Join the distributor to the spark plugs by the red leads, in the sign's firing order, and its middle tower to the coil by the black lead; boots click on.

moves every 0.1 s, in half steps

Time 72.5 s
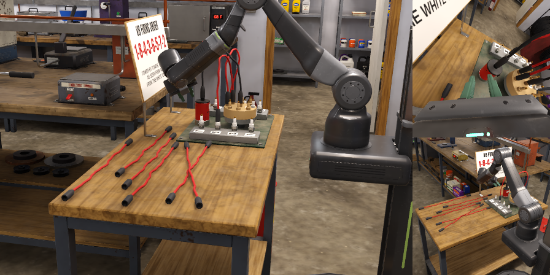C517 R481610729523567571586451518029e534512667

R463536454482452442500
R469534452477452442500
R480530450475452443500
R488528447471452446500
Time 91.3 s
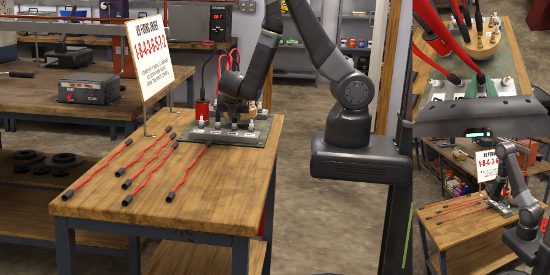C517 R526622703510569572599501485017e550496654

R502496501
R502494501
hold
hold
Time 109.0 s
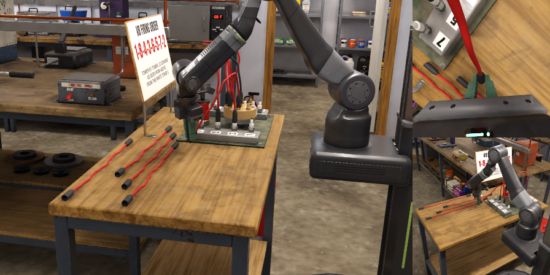C517 R488630666507598518557511418017e545500646

R583436521485438489500
R594448524482432490500
R598460525483428493500
R598468525485428495500
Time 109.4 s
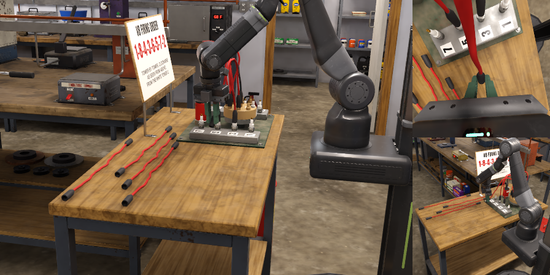C517 R509616671506599509592498460017e563487652

R597472527485428495500
R594476530484426497500
R589478532485426500500
R583480536485428504500
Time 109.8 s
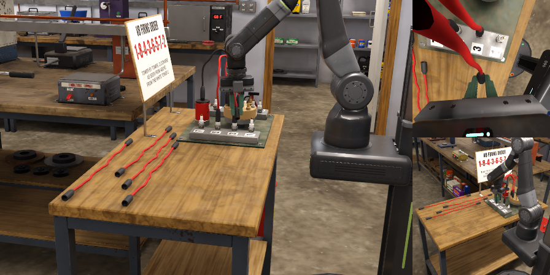C517 R529611678504600500599496515017e580480657

R575480539486432507500
R564482543488434508500
R551482548489434510500
R542482553491436511500
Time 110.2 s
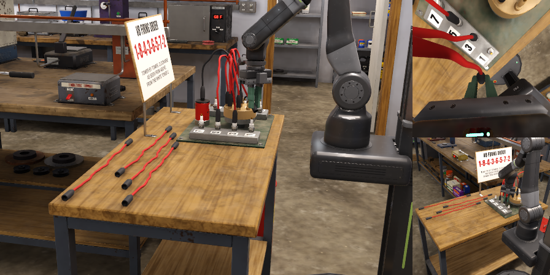C517 R543607687499600491579506561017e593477661

R535482559492438514500
R528484562491438516500
R521484568491438516500
R518488573489436515500
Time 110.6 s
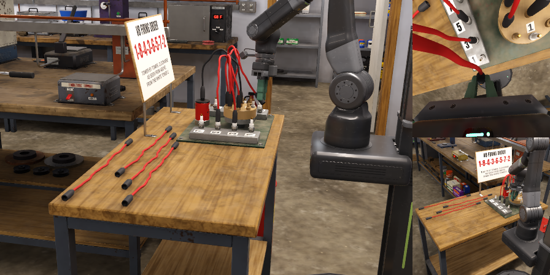C517 R549603699494598483547518586017e596476666

R513492580488434517500
R507494588487434520500
R504498596483434525500
R499502602481436529500
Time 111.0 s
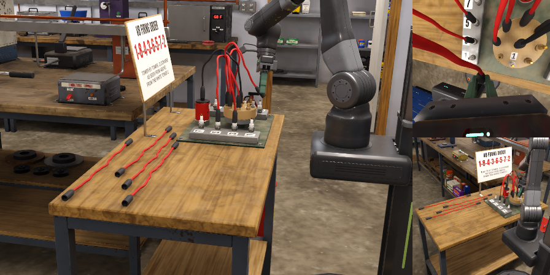C517 R551602720491594467491532594017e590481682

R492506608482440536500
R486508612483444539500
R484508613486448542500
R478510610489454545500
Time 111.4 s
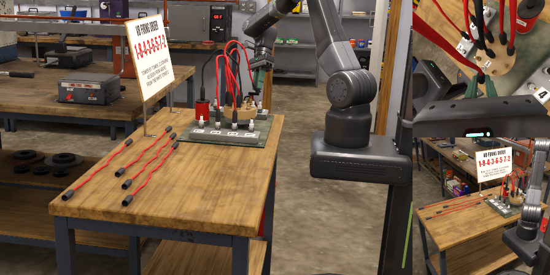C517 R549603745483584449443534575017e583494707

R476514610492458549500
R474518606494460550500
R476522590497464547500
R481528568500470541500
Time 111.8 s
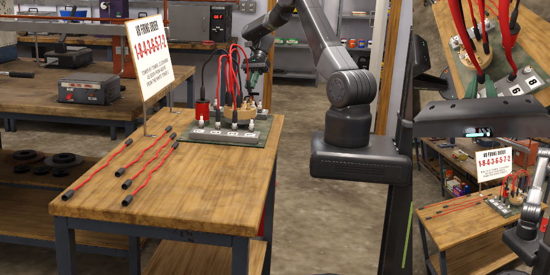C517 R543607768472573438415511551017e580513729

R485532535501482529500
R490532509501492513500
R495518496500496504500
hold
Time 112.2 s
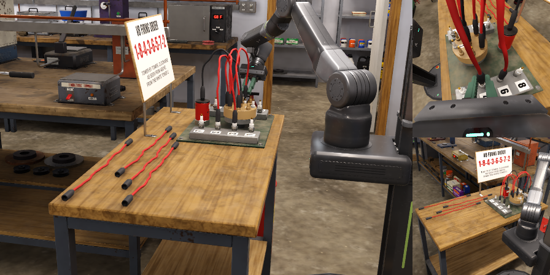C517 R541614773469569434409499543017e579521735

hold
R501498498
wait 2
R500498496
R501498494
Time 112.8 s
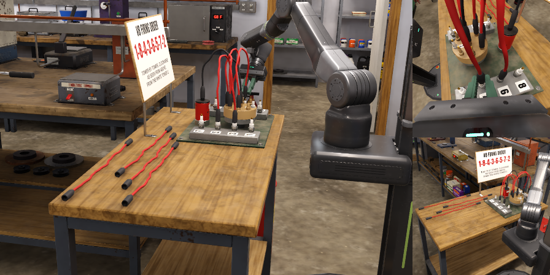C517 R540614773469569434409500542017e579521735

hold
hold
hold
R501512498501500503500
R503524497500500504500
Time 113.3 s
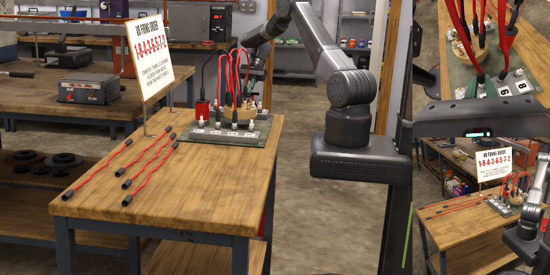C517 R540615773468569435409499542017e579522735

R503530497
R503530499
R501530498
R501530498
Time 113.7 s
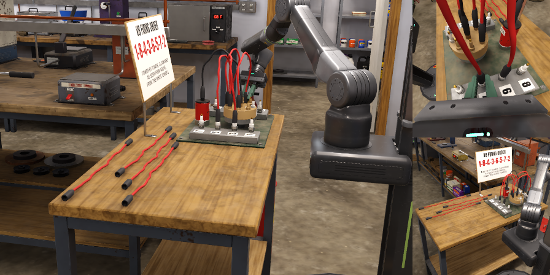C517 R541621773467568434409498542017e578525738

R501524498
hold
hold
R501504498
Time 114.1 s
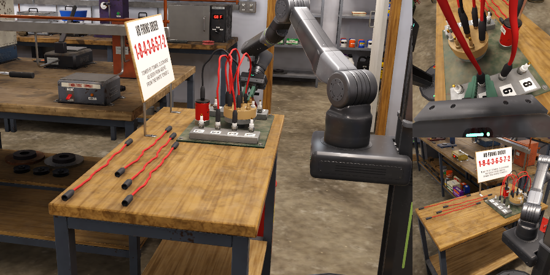C517 R541622773467567434409497542017e578526739

R501496498
R501492498
hold
hold
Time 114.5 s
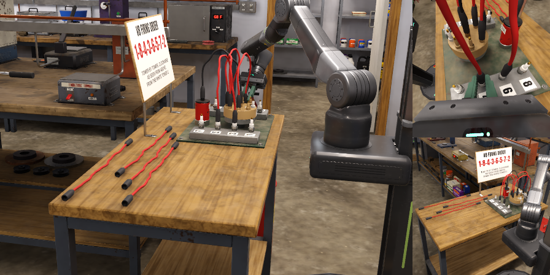C517 R541622773468568434409498542017e578525738

R501492498500500500512
hold
R503492499499500502500
hold
hold
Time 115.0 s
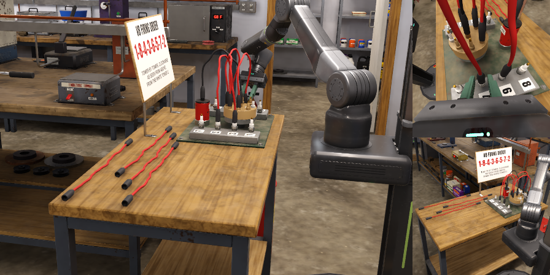C517 R541621773468568434409498542029e578525738

hold
hold
R502500496
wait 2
R501498498
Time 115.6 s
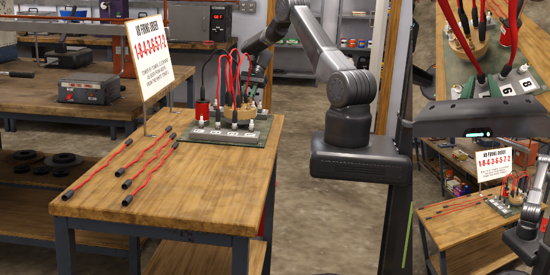C517 R541621773468568434409498542029e578525738

R506486507
R512466523503500499500
R517436531507502494500
R518404529512504488500
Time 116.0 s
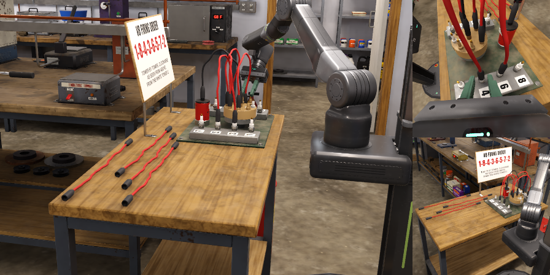C517 R543614777469570436410499543029e580523737

R514384519518506484500
R507378503521506481500
R500380489524508480500
R493382475527508479500
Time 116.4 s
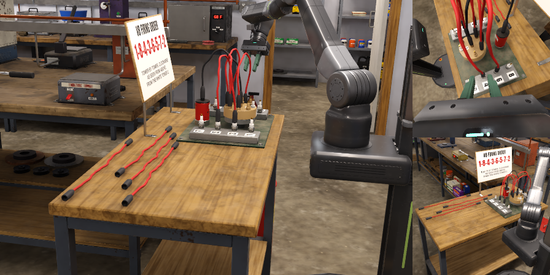C517 R544588779476583449412504548029e582507724

R486388461528506480500
R476396446528506480500
R463408434528504480500
R455422424530502480500
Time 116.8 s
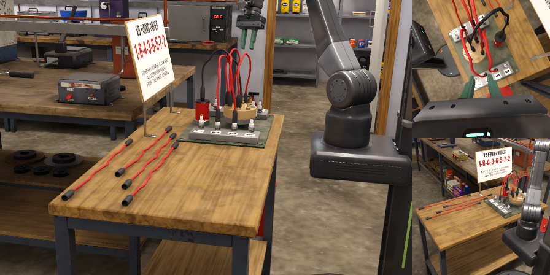C517 R539565768488595470415506553029e583491702

R448438414529500482500
R443454405526498485500
R438472401523496486500
R437490399519496486500
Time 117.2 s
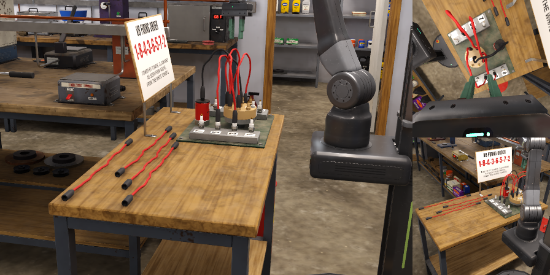C517 R528556751499599488416505554029e583483682

R438508397516496487500
R438524397515496487500
R441536400513498486500
R441550405513498486500
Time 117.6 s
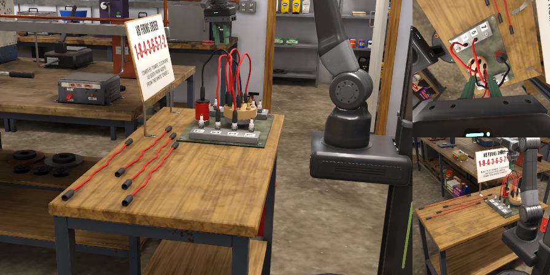C517 R512560726511599502415508552029e579482672

R443560410513496484500
R448568414516496483500
R447572420520496485500
R449576426522494485500
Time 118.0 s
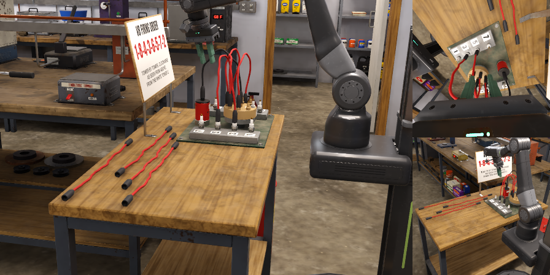C517 R500575708524596516415513551029e566487665

R447580431525490487500
R447584436529486489500
R447586436530482491500
R449586436530480496500
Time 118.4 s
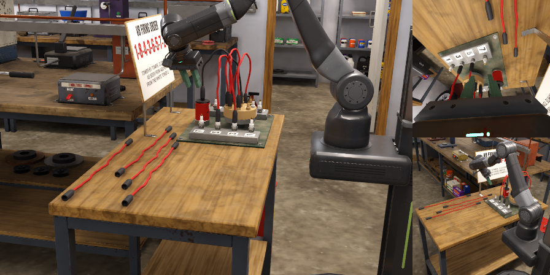C517 R488593693530587538411510545029e549497655

R451586437531478498500
R453588438529476499500
R456592440526476500500
R463594445523476503500
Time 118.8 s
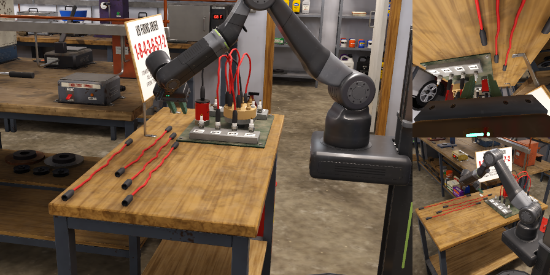C517 R477613679522576561405503530029e535511641

R475586463516480503500
R490570487508488501500
R499546502502494501500
R503518503
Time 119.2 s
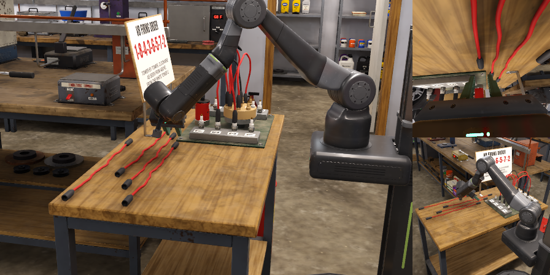C517 R473629674515570569402501520029e528522635

hold
R502498501
hold
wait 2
R502498505
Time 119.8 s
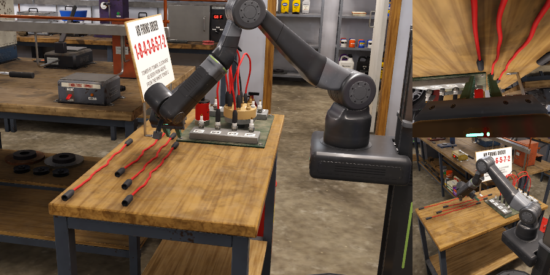C517 R473629674514571569402500520029e528522635

hold
R503498503
hold
hold
R504520511502500501500
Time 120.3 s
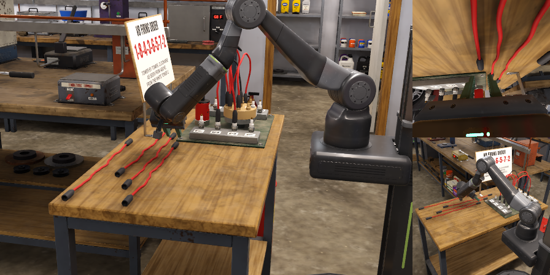C517 R473629675514571569402500520029e528522635

R506540520
R505548518503500499500
R505542509
R504524502
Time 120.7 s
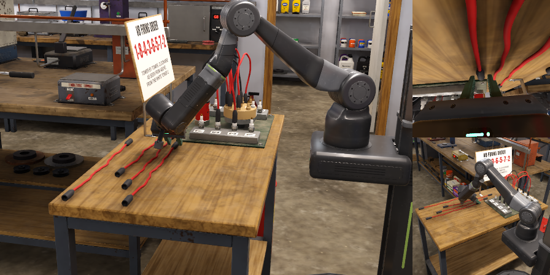C517 R474639678515569570402500520029e524528636

hold
hold
hold
R502500501500500500472
hold
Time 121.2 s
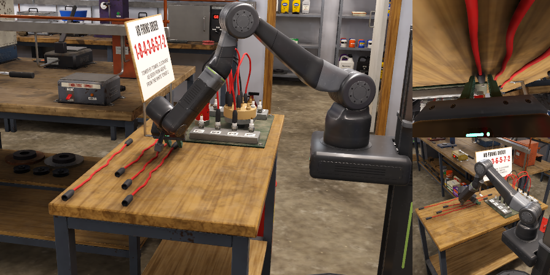C517 R474640677515569570402500520029e523529636

R502498501
hold
hold
hold
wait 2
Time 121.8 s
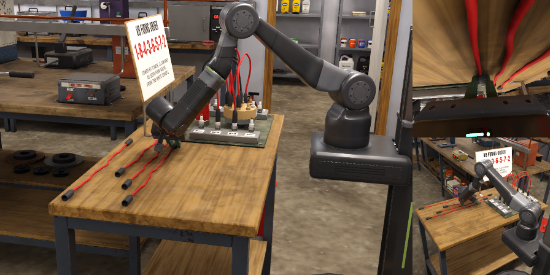C517 R474640677515569570402500520017e523529636

R506474501497502501500
R511450500494504504500
R530442500486512507500
R553446499478520510500
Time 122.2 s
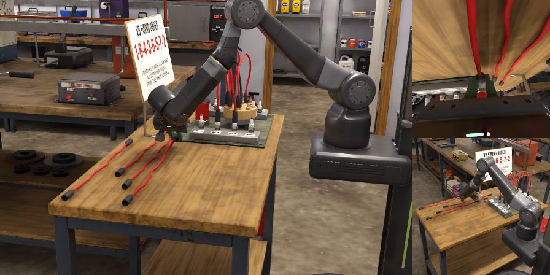C517 R476633677515572568403499523017e529520638

R580448497467530516500
R602448492456540520500
R610450487452546525500
R612452483453548528500
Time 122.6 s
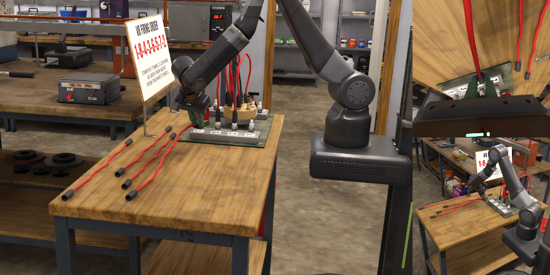C517 R494622676517589542412496547017e548498646

R610450482456548531500
R607448485459548534500
R605448495464548537500
R602450507469546537500
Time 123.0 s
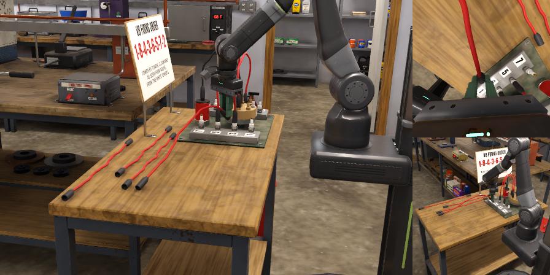C517 R520610673498600504439496579017e578481654

R590456524474542535500
R576466542481540533500
R564476565488536528500
R552482586492532523500
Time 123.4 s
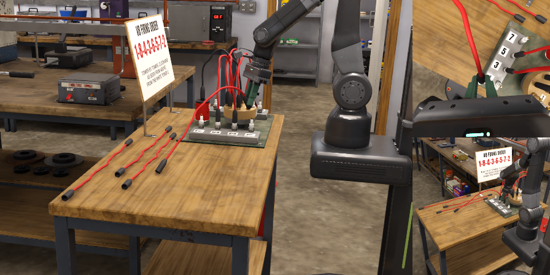C517 R537602682472596493467497594017e605475657

R540488604494530519500
R532494616497528518500
R523496623499524517500
R516496625497520516500
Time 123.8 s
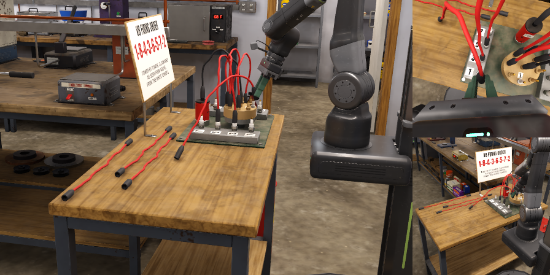C517 R545600706457590497487498599017e606475661

R506498627497518518500
R495500627497516523500
R488500623498514525500
R482502617498514525500
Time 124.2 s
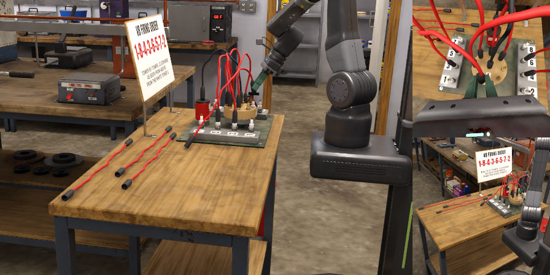C517 R544600734443582500500500600017e599478679

R475508592499510522500
R472514564502506516500
R469518537502504510500
R469522515
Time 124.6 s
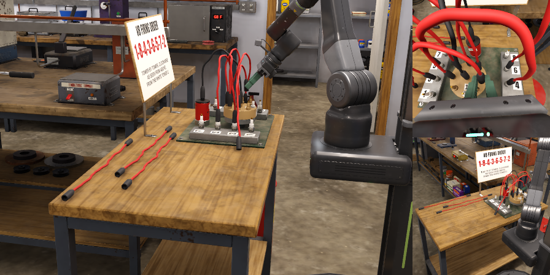C517 R538603750433574503505500600017e595484694

R481514503
R494504498
hold
hold
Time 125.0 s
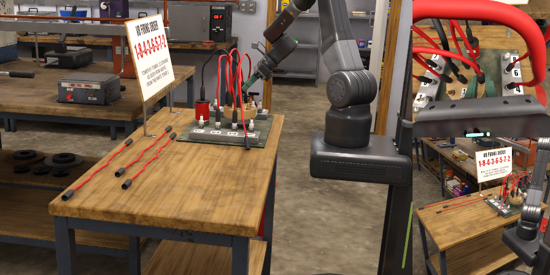C517 R536605750433574504506500600017e593485696

hold
hold
R501498494
R499498493
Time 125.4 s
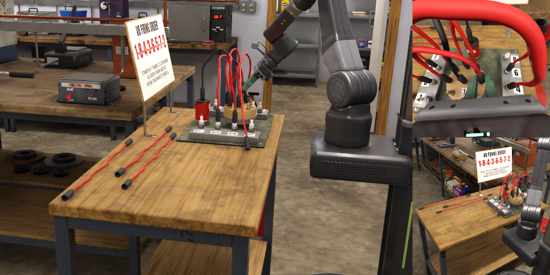C517 R536605750433574504506500600017e593485696

hold
hold
hold
hold
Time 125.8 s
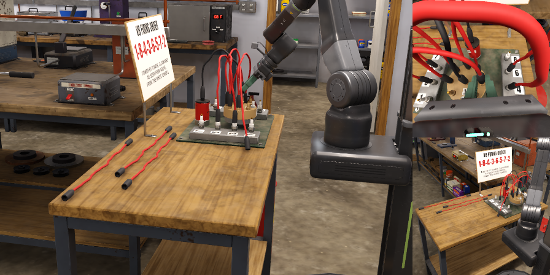C517 R536605750433574504505500600017e593485695

hold
R501512498500500504500
R501526498499500506500
R501532498
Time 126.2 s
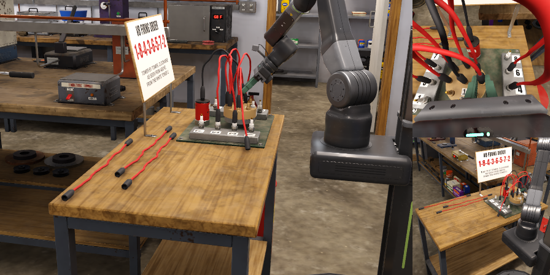C517 R536608750431573504506500600017e593486698

R499532497499500502500
R501530498
R501530498
R499526497
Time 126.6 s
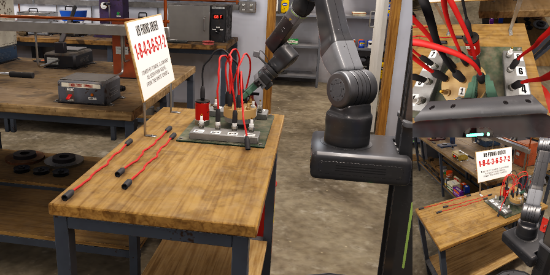C517 R536613750430571504505500600017e591489704

hold
hold
hold
hold
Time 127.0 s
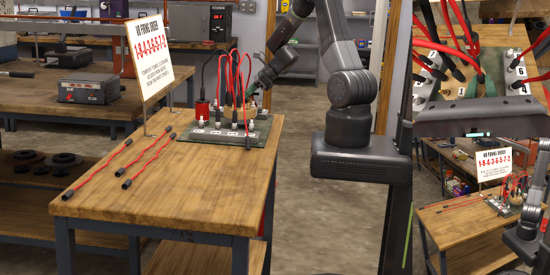C517 R536613750429570504506500600017e591489704

R499506497
R501496498
R501494498
hold
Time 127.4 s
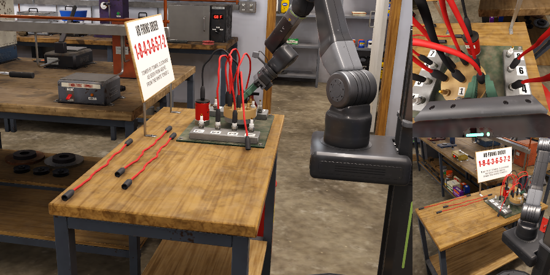C517 R536613750431572503505501600017e591489703

hold
R501494498502500501512
hold
hold
